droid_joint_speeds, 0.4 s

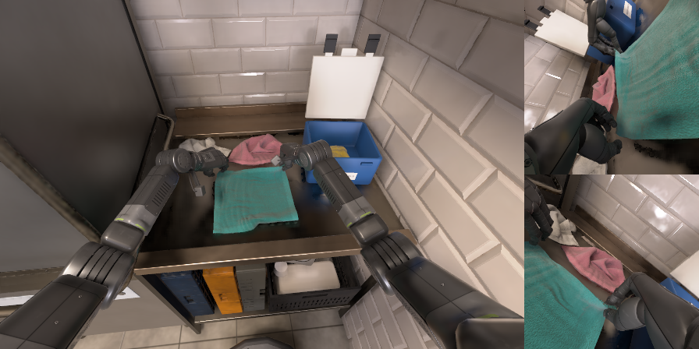R joints 41 12 -26 68 21 -52 12, 658 -145 903, 19 10 -98, 97 16 21, 0, tips 15 39 124, 22 51 126, 7 48 126, -12 47 121, -27 49 109. L joints 47 11 -32 56 50 -46 -58, 668 97 891, 43 6 -90, -45 88 -16, 22, tips 15 -28 124, 21 -66 125, 4 -66 125, -12 -66 122, -28 -68 109. Torso joints 382. Base. Head -6 46. Camera 74 -8 1475, 69 -7 -72, -10 -100 0

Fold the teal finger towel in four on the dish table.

[0.00, 0.00, 0.00, 0.00, 0.00, 0.00, 0.00, 1.00, 0.000, 0.000, 0.000, 0.000, 0.000, 0.000, 0.000, 0.000, 0.000, 0.000, 0.000, 0.000, 0.000, 0.000, 0.000, 0.02, -0.05, 0.07, 0.12, -0.52, -0.10, 0.83, 0.77, 0.000, 0.000, 0.000, 0.000, 0.000, 0.000, 0.000, 0.000, 0.000, 0.000, 0.000, 0.000, 0.000, 0.000, 0.000, 0.000, 0.000, 0.000, 0.000, 0.00, 0.00]
